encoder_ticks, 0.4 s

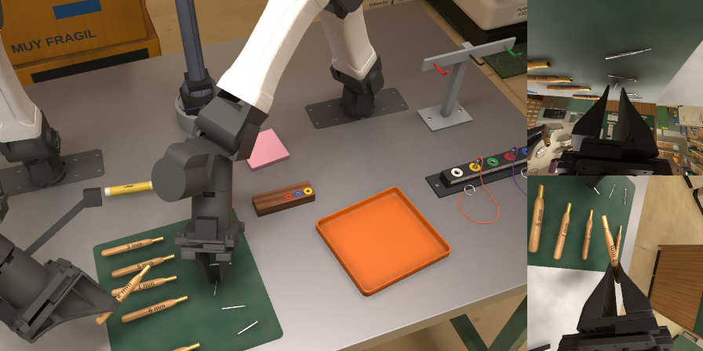R joints -5 4 120 31 56 56, 407 -204 93, 40 52 -75, 66 41 63, 10. L joints 55 26 103 17 112 28, 365 -57 16, 61 -21 -76, 35 94 2, 19. Camera 806 -100 767, -62 17 -76, 28 96 -1
1993,2094,3409,2400,2690,2691,10,2675,2342,3215,2244,3325,2362,19

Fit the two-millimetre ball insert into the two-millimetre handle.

1992,2095,3409,2400,2690,2691,0,2675,2346,3215,2243,3328,2366,19
